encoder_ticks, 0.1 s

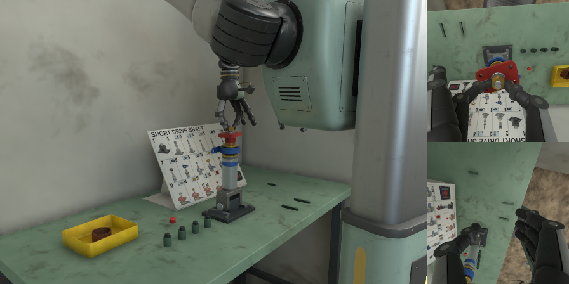R joints 132 53 -133 120 -72 17 -61, 457 -309 279, 0 0 -100, -85 -53 0, 63, tips 0 -41 144, 23 40 146, 0 40 146, -23 39 147. L joints 122 9 -112 106 -65 26 107, 452 -10 300, -2 -1 -100, -16 99 0, 17, tips 0 19 144, 23 -93 137, 0 -16 146, -23 -93 137. Torso joints 751. Base. Camera -437 635 423, 83 -54 -16, -55 -84 0
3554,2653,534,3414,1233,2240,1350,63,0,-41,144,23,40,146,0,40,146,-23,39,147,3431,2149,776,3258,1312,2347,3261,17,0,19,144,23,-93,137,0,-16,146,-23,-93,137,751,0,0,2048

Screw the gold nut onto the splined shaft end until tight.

3555,2653,535,3414,1232,2240,1350,64,0,-42,145,23,40,146,0,40,146,-23,40,147,3466,2133,736,3261,1360,2374,2970,2,0,11,142,23,-88,141,0,-4,142,-23,-87,140,750,0,0,2048
